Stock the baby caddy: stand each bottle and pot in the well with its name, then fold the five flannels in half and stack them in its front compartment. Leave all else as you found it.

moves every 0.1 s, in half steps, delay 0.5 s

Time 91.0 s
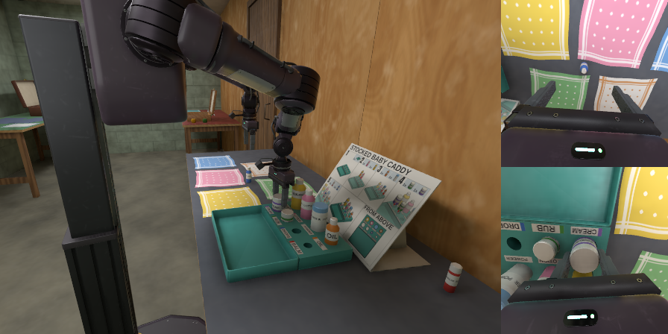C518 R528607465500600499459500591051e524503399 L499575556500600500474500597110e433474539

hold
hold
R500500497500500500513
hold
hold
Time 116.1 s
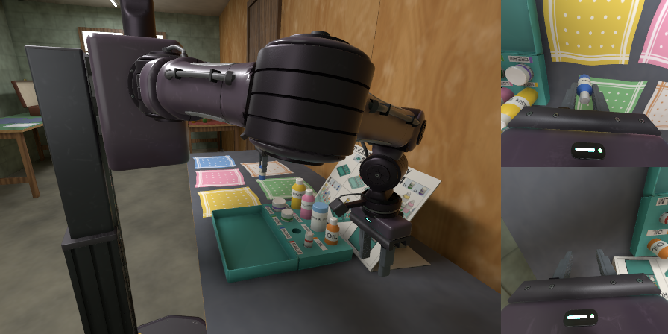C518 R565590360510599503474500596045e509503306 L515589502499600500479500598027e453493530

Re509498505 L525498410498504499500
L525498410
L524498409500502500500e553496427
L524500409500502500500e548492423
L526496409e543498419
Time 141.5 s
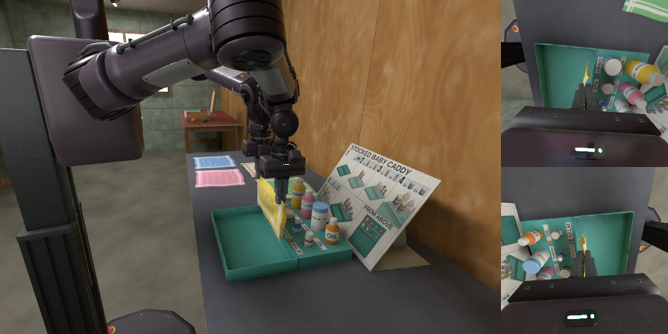C518 R520577407500600500404500474002e495481342 L508577455500600500597500526002e451484497

R506526502501500496500 L506528502501500496500
R509532505502500494500 L508532503502500494500
R508536503502500494500 L506534505502500494500
R505534504501500493500 L505534504502500494500
R497530500502500491500e505528497 L499532502502500491500
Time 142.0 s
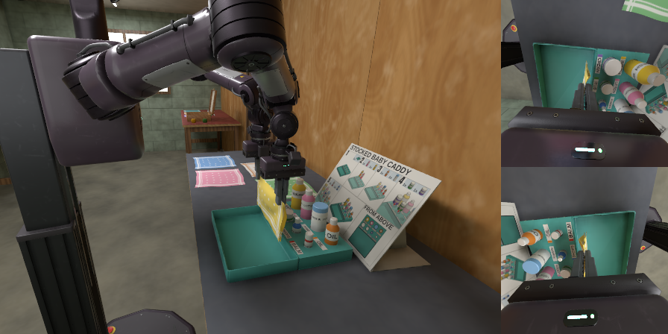C518 R521579407501600500403501474002e496482343 L508579455501600500597499526002e451486497

R493526499503500490500e501530488 L490528500501500488500
R485524496503500490500e498528486 L484524498501500488500
R480520497503500490500e497528485 L481522495503500490500
R478516495503500490500e495522483 L478516495503500490500
R477514494503500490500 L475514496502500491500
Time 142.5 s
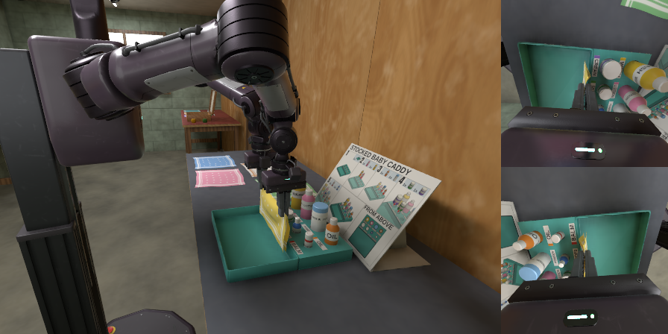C518 R523589408507600502404507474002e497487343 L510589455506600502596493526002e452491497

R474514495503500490500 L474514495502500491500
R474514495503500490500 L474514495503500490500
R474514495503500490500 L474514495503500490500
R475514496501500488500 L475514496503500490500
R477514494503500490500 L475516496503500490500
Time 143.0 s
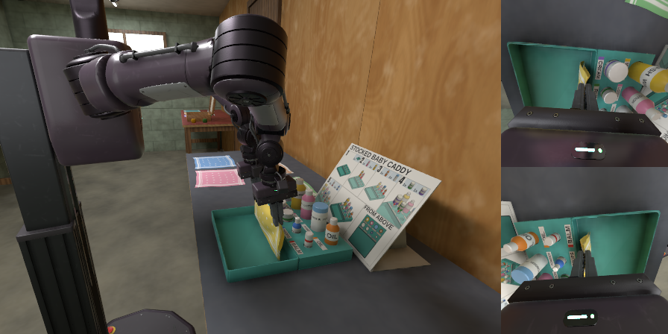C518 R518595406516599504405517474002e496493338 L506595454516599504595483526002e451493501

R477516494502500491500e494524488 L475516496503500490500
R475518496502500491500e494528488 L477516494502500491500e502506494
R477518494503500490500 L478516495502500491500
R478516495503500490500 L478518495501500488500
R478516495503500490500 L477518494501500488500
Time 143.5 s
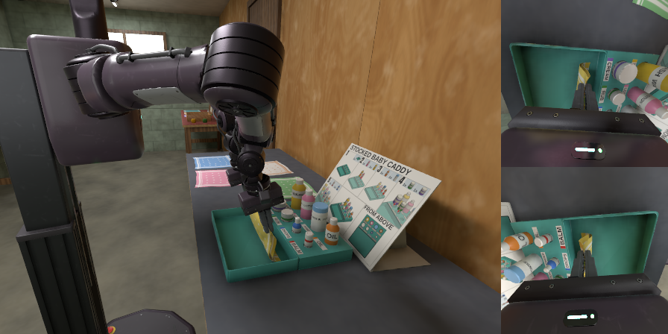C518 R512599405526596507407527475002e494497334 L499599452525596507593474525002e450494503

R478518495503500490500 L477518497503500490500
R477520494503500490500e490524487 L477520497503500490500
R478518495503500490500e488526486 L479518494503500490500
R478518495503500490500e487526487 L479518494503500490500
R480520497503500490500e486526486 L478520495503500490500
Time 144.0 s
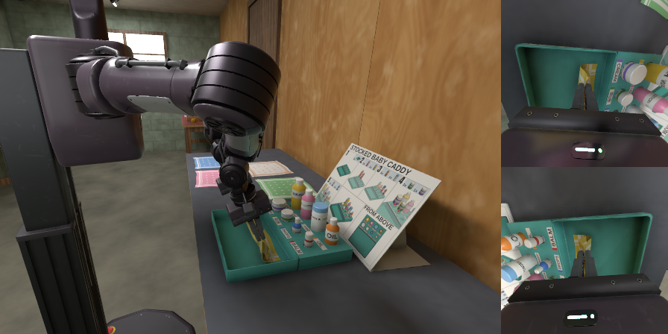C518 R506604403534593509410536476002e493502331 L494604451534593509590464525002e451497503

R480520497503498490500e486522486 L480520497502500491500
R480520497502498491500e486518489 L480520497502500491500
R481520498502500491500e484522485 L480522497502500491500
R481520498502500491500e486520489 L482520496502500491500
R482520496502500494500e487518490 L482522496502500494500
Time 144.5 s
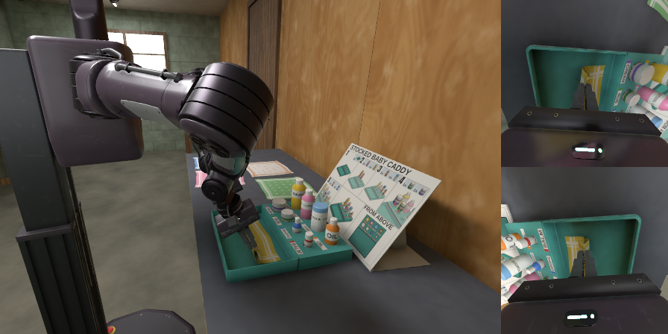C518 R501610402543590512413545477002e489509327 L488610449543590512586455523002e452501500

R485514496502500494500e491512493 L484516498501500496500
R488510499e497510498 L488510499501500496500e496522505
R492504501 L493506499
R496502502 L496502502
hold
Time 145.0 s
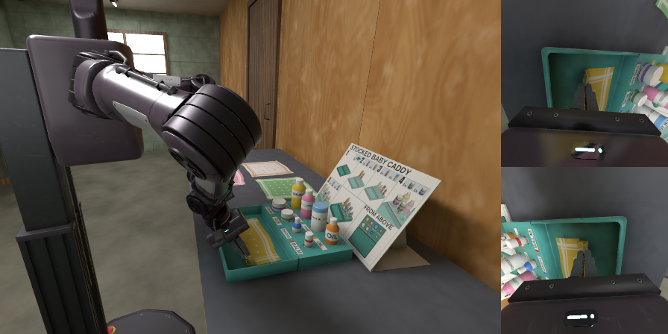C518 R496616400549586513417551477002e486514324 L484616448549586513583449523002e453507496

hold
hold
hold
hold
L500498500
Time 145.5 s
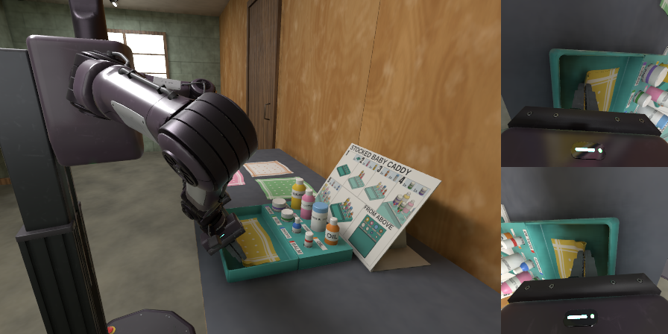C518 R495618400551585514418552477002e485516324 L482618448551585514582448522002e452510497

hold
hold
hold
R497498500500500500512 L497498500500500500512
hold
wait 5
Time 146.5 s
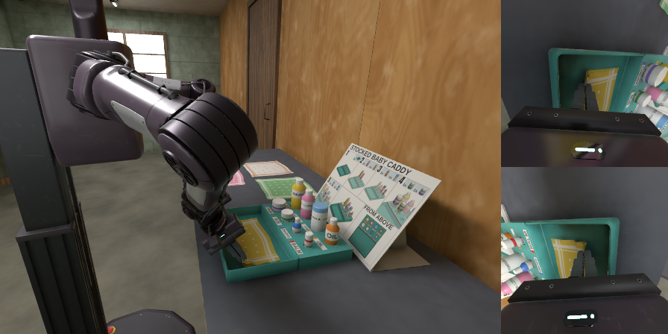C518 R495618400550585514418552478002e485516324 L483618448550585514582448522002e453510497

hold
R493490499 L493492499
R488482499 L488484499
R485480496e482500484 L488480499
R485480496e482500481 L487482497
R485480496 L487482497
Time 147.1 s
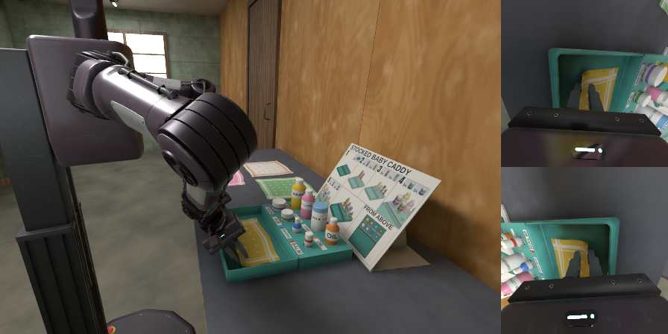C518 R495618400550585514418552478014e485516324 L483618448550585514582448522014e453510497

R488480496500500500503 L488480499
R487474497 L487476500
R486466499501500498507 L486472499500500500505
R483454499 L484462498
R480446499500500500504 L484454498500500500511e501474498
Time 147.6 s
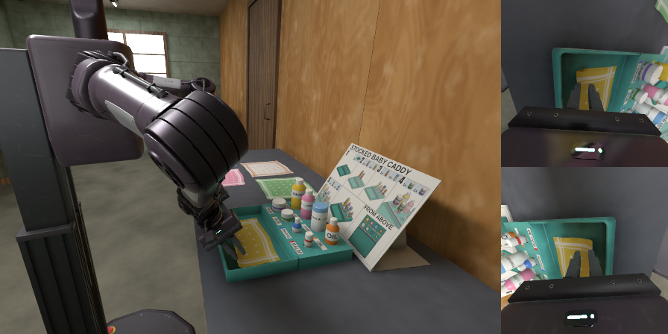C518 R492613399550585514418552478014e482515320 L480614447550585514582448522014e453508497

R483458505499500502500 L489462501
R497476510498500503500e528538535 L495474506
R505486517496502505500e542548551 L499482512500500503500
R506486515e539536551 L501482511
R505486517498502503500e538522548 L500482510
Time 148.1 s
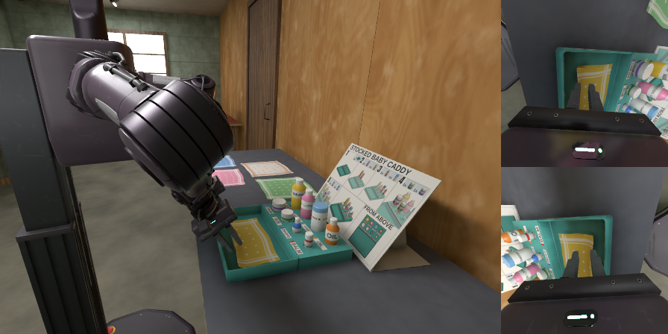C518 R489604399550585515418553478026e477512315 L477606446550585513582448522015e453504498

R502486517499502504500e537508547 L497482510499500502500
R501484518499502504500e543486549 L497480510
R507484526498500506503e545466556 L502480520499500504503
R523484551494502511500e556460577 L518480545497500510500
R534484576495502516505e552450589 L531480570495502516504
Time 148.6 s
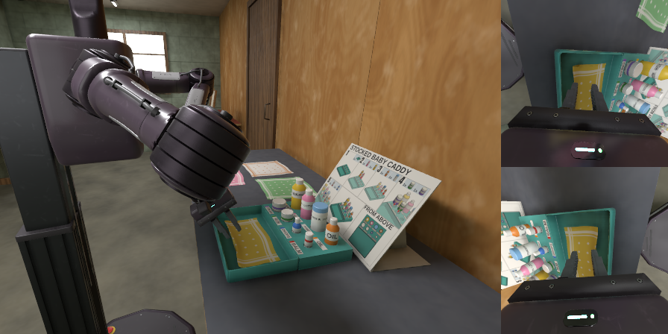C518 R489597403548587514417550477025e486520326 L476599448549586513583449522025e451499501

R537482588495502519500e543436588 L537482583496502518500
R537480588495502519500e534432583 L537484583496502518500
R535480584495502519500e523434584 L536482577495502516500
R535482581495500519504e514436582 L536482577495502516504
R535482584496500518500e506444586 L538484578496502518500
